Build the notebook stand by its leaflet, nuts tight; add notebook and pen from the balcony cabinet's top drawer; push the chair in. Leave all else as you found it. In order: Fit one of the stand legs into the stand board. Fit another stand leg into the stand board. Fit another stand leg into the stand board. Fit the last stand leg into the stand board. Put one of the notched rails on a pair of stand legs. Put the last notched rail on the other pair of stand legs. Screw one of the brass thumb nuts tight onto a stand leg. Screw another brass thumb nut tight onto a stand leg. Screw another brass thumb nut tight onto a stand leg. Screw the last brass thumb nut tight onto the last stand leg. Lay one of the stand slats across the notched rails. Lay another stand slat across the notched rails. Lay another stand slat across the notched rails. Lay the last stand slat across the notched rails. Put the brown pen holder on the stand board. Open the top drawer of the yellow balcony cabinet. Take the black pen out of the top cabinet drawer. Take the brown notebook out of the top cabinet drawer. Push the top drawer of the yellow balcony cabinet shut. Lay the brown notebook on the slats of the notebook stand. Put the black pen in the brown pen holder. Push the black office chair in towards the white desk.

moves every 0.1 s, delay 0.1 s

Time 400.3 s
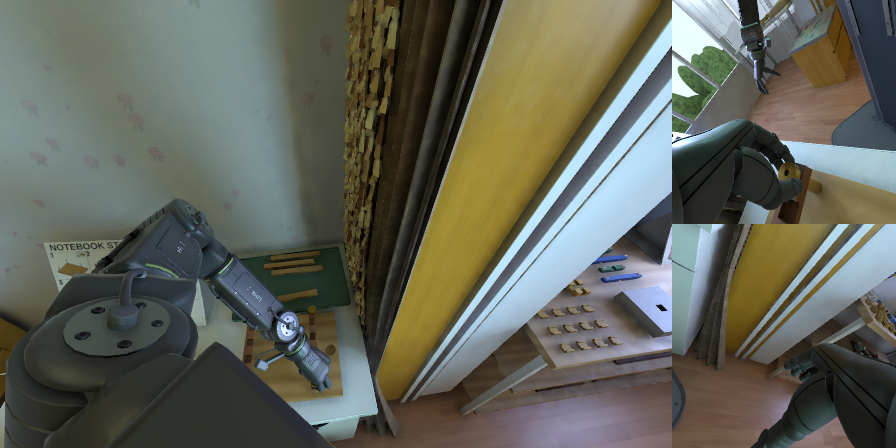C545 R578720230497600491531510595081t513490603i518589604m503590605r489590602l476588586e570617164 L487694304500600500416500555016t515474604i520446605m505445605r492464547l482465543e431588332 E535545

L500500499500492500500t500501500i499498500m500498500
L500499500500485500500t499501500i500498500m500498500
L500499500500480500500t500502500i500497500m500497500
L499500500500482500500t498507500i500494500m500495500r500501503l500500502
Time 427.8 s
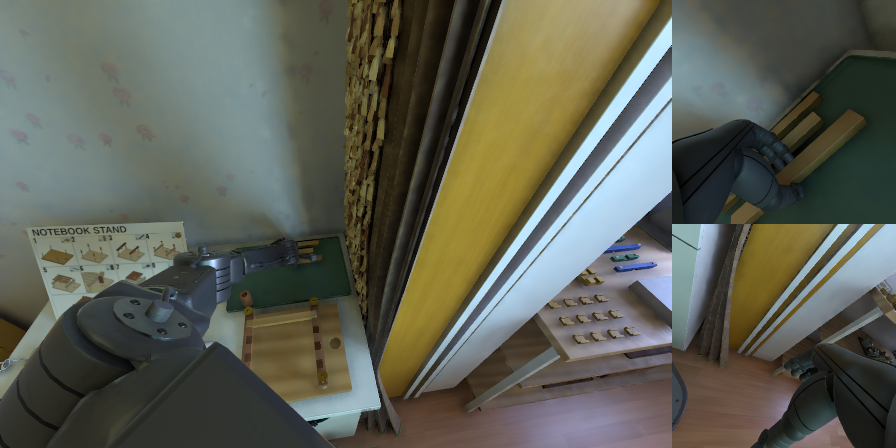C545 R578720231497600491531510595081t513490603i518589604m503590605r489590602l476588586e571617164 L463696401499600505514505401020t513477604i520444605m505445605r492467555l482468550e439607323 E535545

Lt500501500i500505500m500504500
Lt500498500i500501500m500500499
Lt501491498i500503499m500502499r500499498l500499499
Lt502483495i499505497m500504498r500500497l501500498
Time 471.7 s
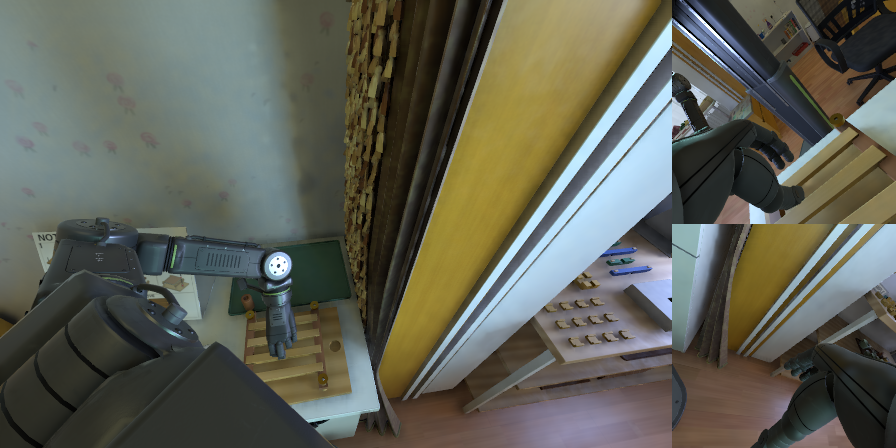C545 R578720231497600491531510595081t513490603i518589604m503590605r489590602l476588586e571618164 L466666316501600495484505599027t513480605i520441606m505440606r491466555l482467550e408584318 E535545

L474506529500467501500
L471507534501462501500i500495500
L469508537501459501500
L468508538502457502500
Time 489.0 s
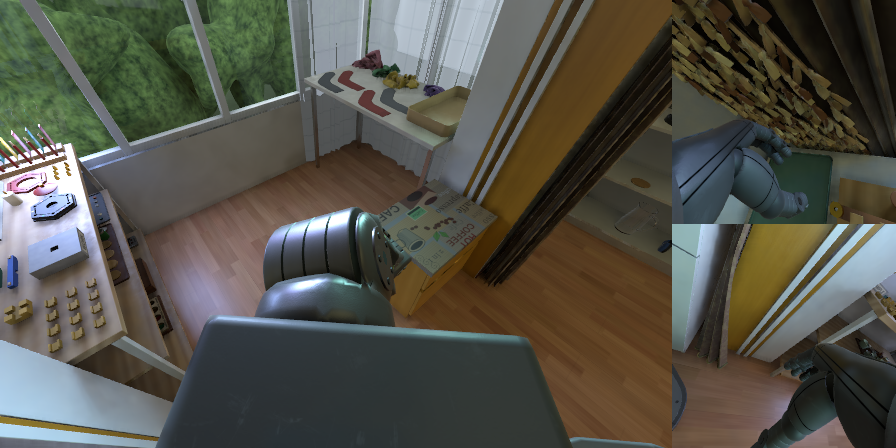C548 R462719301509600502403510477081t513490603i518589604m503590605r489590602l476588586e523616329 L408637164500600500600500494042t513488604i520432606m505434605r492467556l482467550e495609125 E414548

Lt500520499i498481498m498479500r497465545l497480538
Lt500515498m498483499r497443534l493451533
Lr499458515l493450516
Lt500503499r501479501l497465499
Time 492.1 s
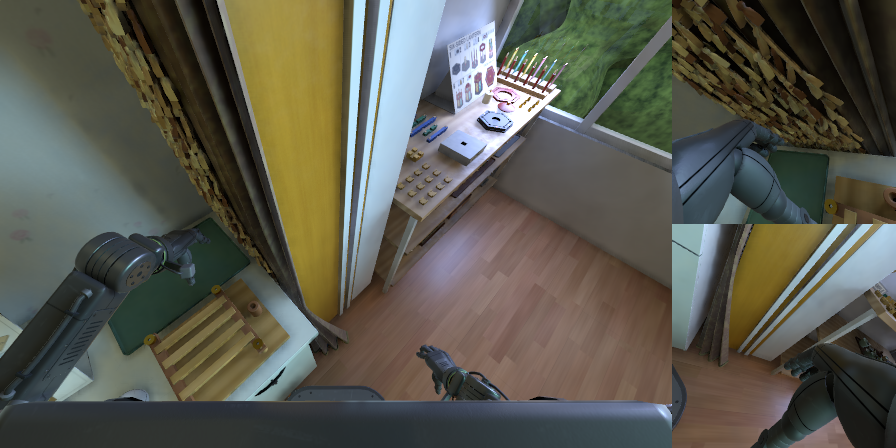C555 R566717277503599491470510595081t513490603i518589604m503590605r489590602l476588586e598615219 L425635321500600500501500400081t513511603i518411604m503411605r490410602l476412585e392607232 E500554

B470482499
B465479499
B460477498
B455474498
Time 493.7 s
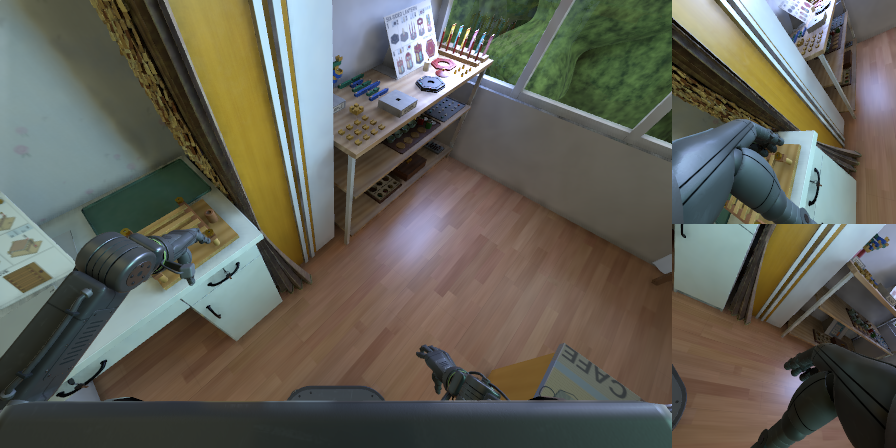C554 R565717278503600491470510595081t513490603i518589604m503590605r489590602l476588586e595615223 L425635321500600500501500400081t513511603i518411604m503411605r490410602l476412585e389607236 E500554

B435462498
B437463497
B440464497
B443466498
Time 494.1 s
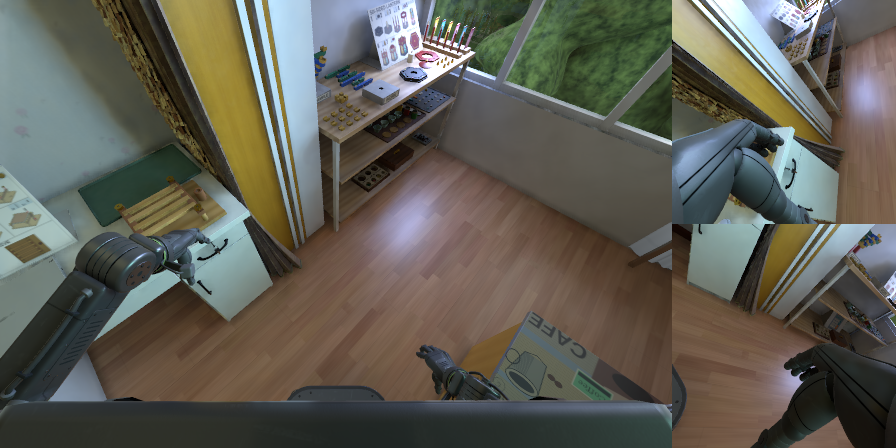C554 R565717278503600491470510595081t513490603i518589604m503590605r489590602l476588586e595615223 L425635322500600500501500400081t513511603i518411604m503411605r490410602l476412585e389607236 E500554

B445468498
B449470498
B453473498
B458475498
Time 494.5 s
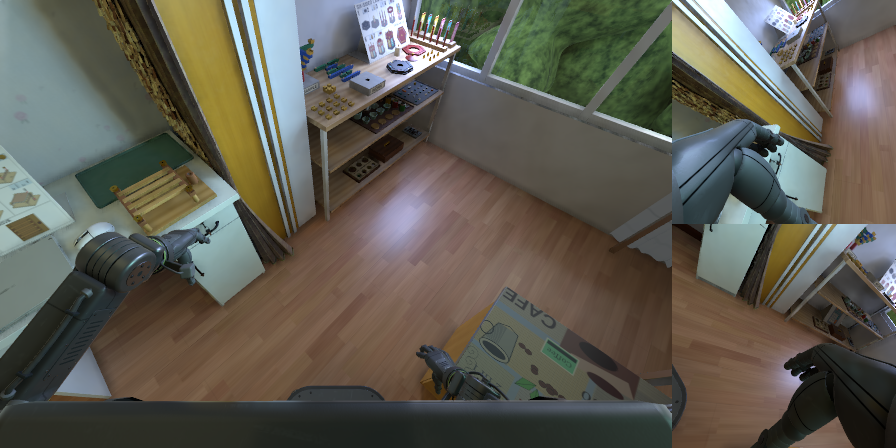C554 R565717278503600491470510595081t513490603i518589604m503590605r489590602l476588586e596615222 L425635322500600500501500400081t513511603i518411604m503411605r490410602l476412585e390607235 E500554

B463478498
B468481499
B472484499
B477487499
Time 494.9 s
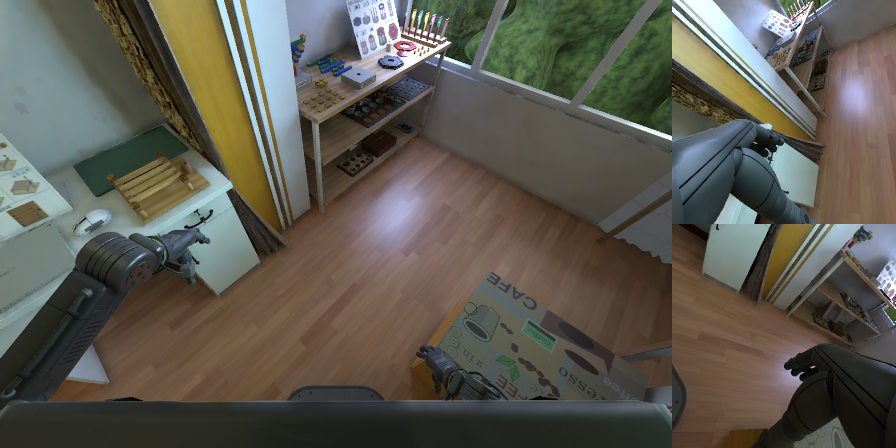C554 R565717278503600491470510595081t513490603i518589604m503590605r489590602l476588586e596615221 L424635322500600500501500400081t513511603i518411604m503411605r490410602l476412585e390607234 E500554

B483490499
B490493500
B495497500
B497497496
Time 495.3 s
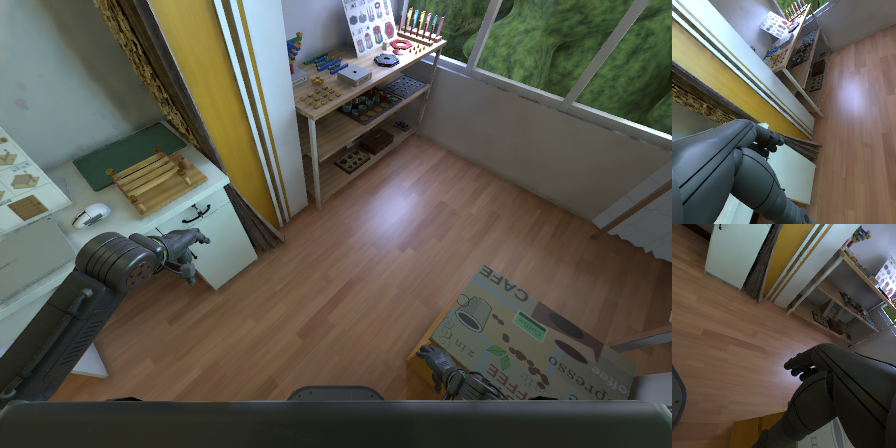C554 R565717278503600491470509595081t513490603i518589604m503590605r489590602l476588586e597615221 L424635322500600500501500400081t513511603i518411604m503411605r490410602l476412585e391607234 E500554

B496493486
B492487474
B488481462
B483475451
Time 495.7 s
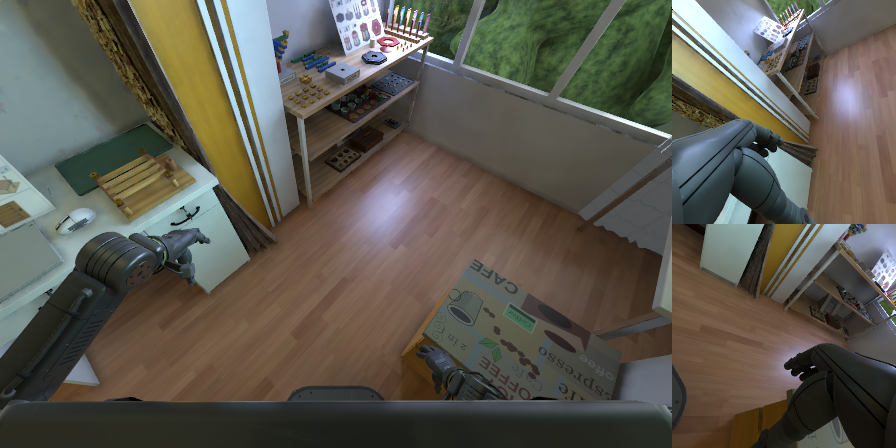C555 R566717277504599490470510595081t513490603i518589604m503590605r489590602l476588586e598615220 L425635321500600500501500400081t513511603i518411604m503411605r490410602l476412585e392607231 E500554

B480470441
B477466433
B475463426
B472461421
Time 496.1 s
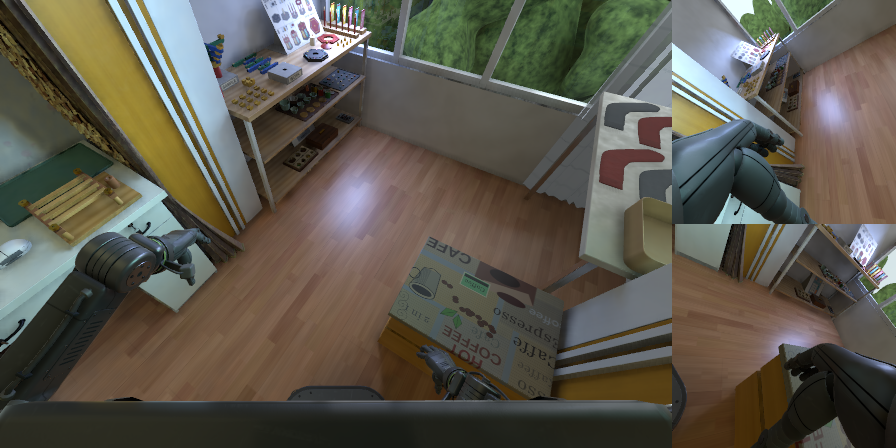C554 R565717277503600491470510595081t513490603i518589604m503590605r489590602l476588586e596615223 L425635321500600500501500400081t513511603i518411604m503411605r490410602l476412585e389607230 E500554

B471460418
B471460417
B471460418
B472461421
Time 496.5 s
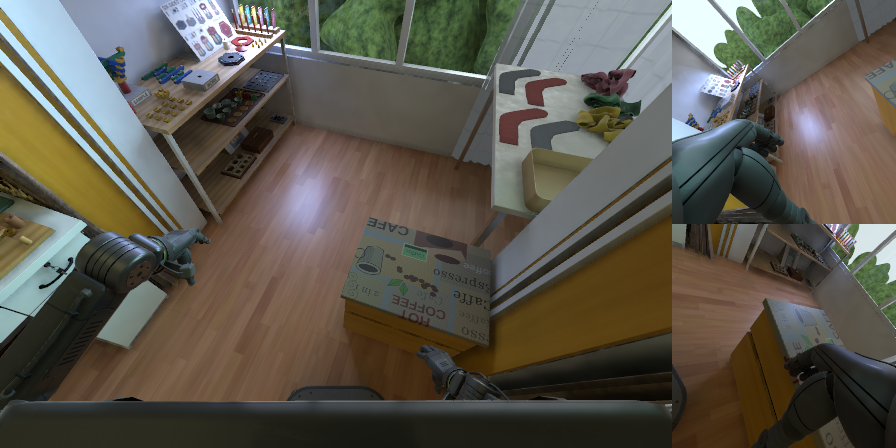C554 R565717278503600491470510595081t513490603i518589604m503590605r489590602l476588586e595615223 L424635321500600500501500400081t513511603i518411604m503411605r490410602l476412585e389607230 E500554

B474463426
B477466433
B480470441
B483475450
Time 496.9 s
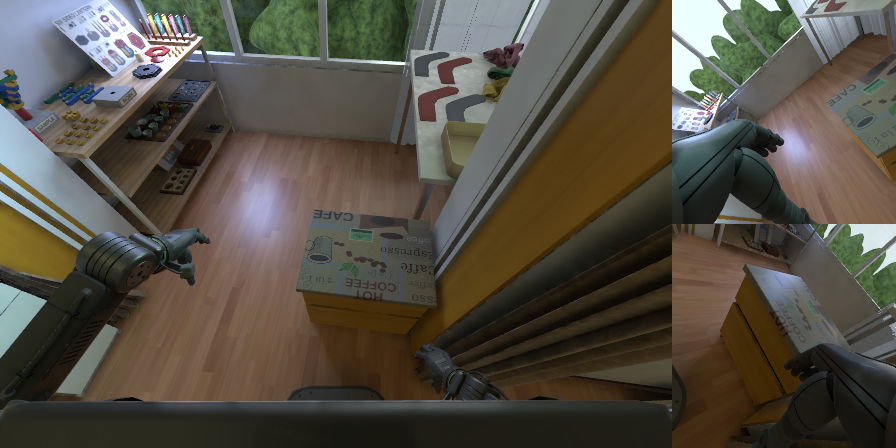C554 R565717278503600491470510595081t513490603i518589604m503590605r489590602l476588586e595615222 L424635321500600500501500400081t513511603i518411604m503411605r490410602l476412585e389607231 E500554

B487481461
B491486473
B495492485
hold
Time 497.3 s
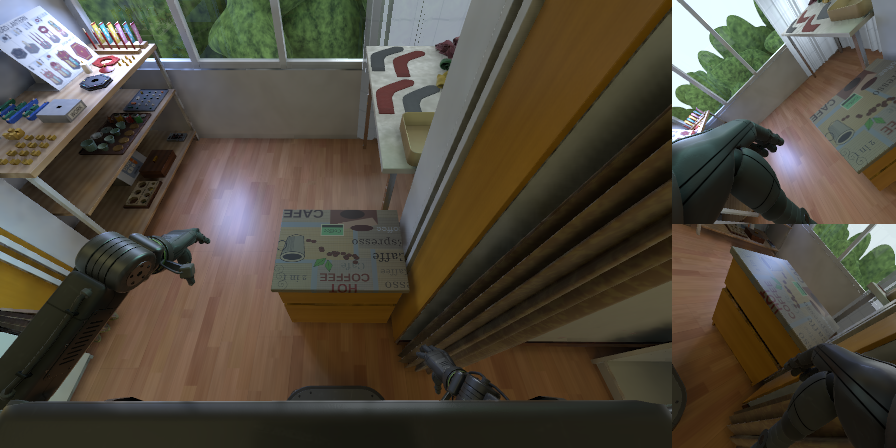C554 R565717278503600491470509595081t513490603i518589604m503590605r489590602l476588586e596615221 L424635322500600500501500400081t513511603i518411604m503411605r490410602l476412585e390607233 E500554

hold
hold
hold
hold
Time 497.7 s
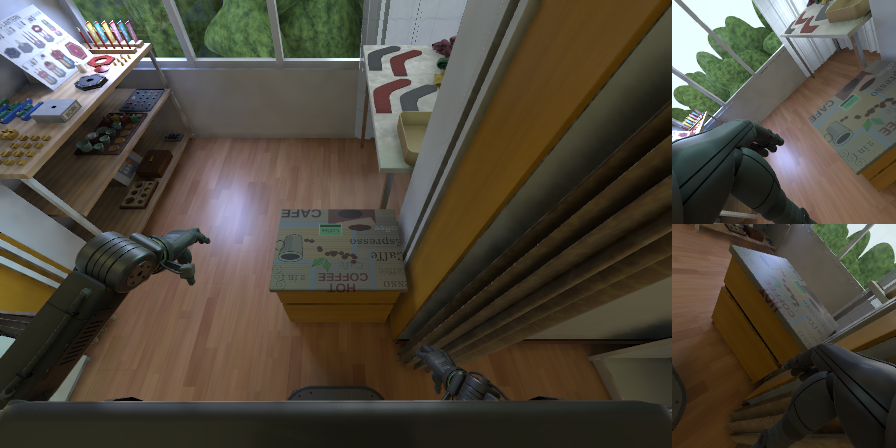C554 R565717278503600491470510595081t513490603i518589604m503590605r489590602l476588586e598615219 L425635321500600500501500400081t513511603i518411604m503411605r490410602l476412585e392607232 E500554

hold
R495497507501489493500
R489495515502478485500
R485493522503468479500
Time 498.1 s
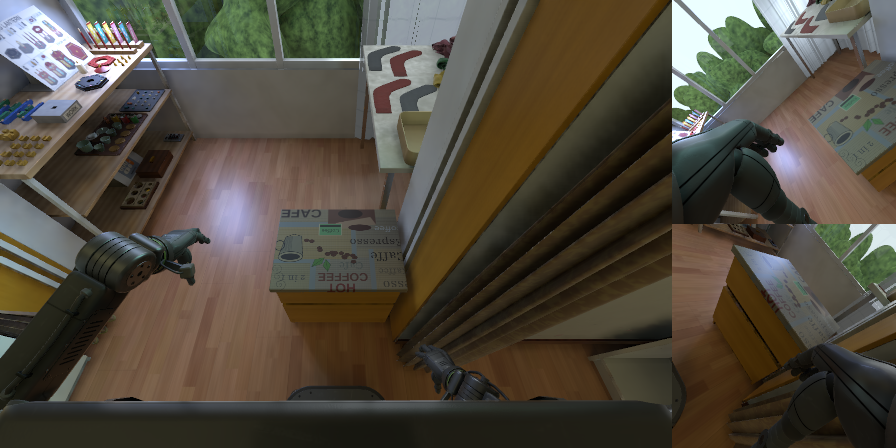C554 R565717279506599491466510593081t513490603i518589604m503590605r489590602l476588586e597615220 L425635321500600500501500400081t513511603i518411604m503411605r490410602l476412585e391607233 E500554

R483493524504465476500
R484492524504463476500
R484492524504463476500
R484492523503463476500
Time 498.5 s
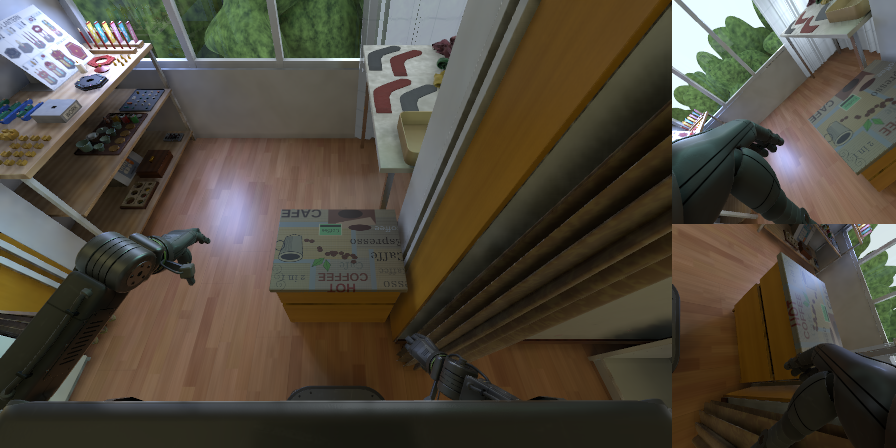C554 R560715286532595503437519576081t513490603i518589604m503590605r489590602l476588586e599616229 L425635321500600500501500400081t513511603i518411604m503411605r490410602l476412585e391607232 E500554

R484493523503463475500
R483493522504463475500
R483493522504463476500
R482493521504463476500
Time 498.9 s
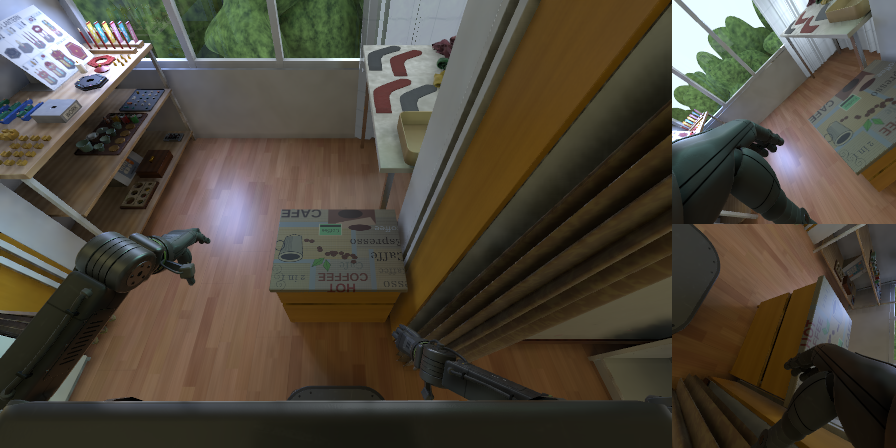C554 R556712294551582524420536547081t513490603i518589604m503590605r489590602l476588586e598618240 L425635321500600500501500400081t513511603i518411604m503411605r490410602l476412585e391607232 E500554

R482493519503463476500
R481493518503463475500
R480492517504463475500
R479492516504463475500
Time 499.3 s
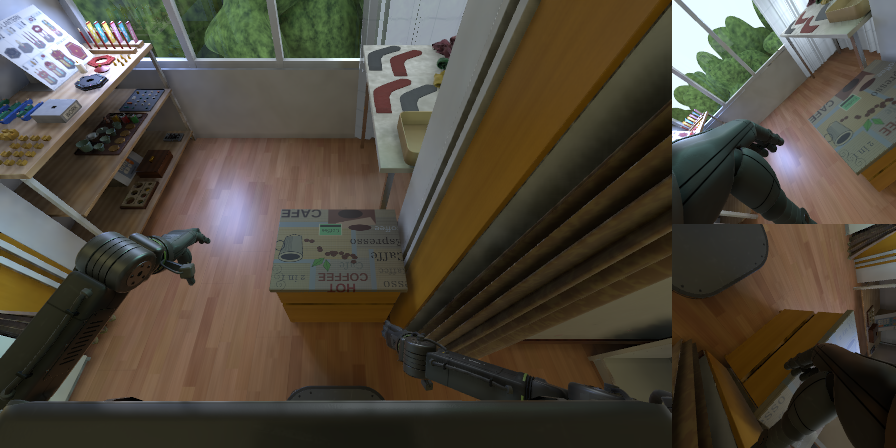C554 R550710301556566549419557516081t513490603i518589604m503590605r489590602l476588586e595619249 L425635321500600500501500400081t513511603i518411604m503411605r490410602l476412585e392607232 E500554

R478492515504463476500
R477492514503463476500
R477492514504463476500
R476492513504463476500
